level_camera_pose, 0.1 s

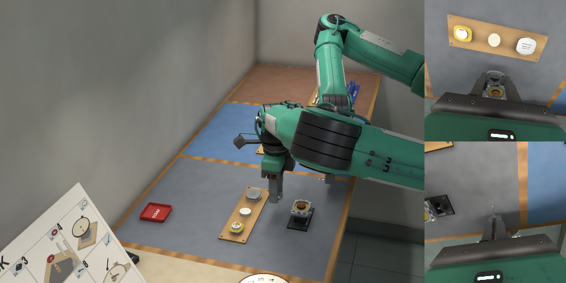R 294 780 1289, 0 100 0, 34 0 94, 6. L 134 745 1168, 1 100 0, 34 0 94, 41. Base. Camera 820, -2 45 89, 100 4 0
R574695572500600500534500594006 L534686542501600500534500594041 B500500500

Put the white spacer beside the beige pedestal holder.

R574695572500600500534500594000 L520689544500600500534500594031
